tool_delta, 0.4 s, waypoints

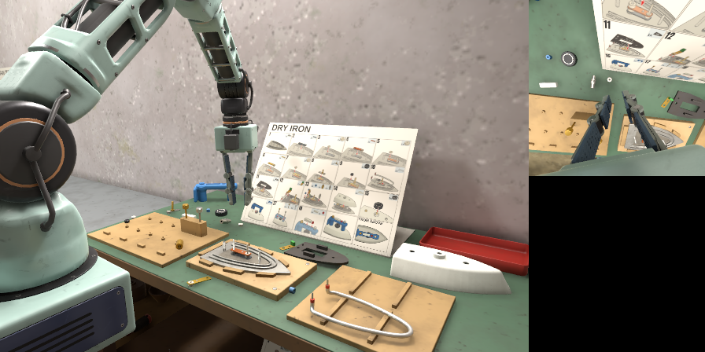R -69 270 921, 2 100 -2, 97 -2 -23, 28. Base. Camera 1204, 0 23 97, 100 2 0

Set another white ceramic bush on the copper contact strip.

R532489546503501521500
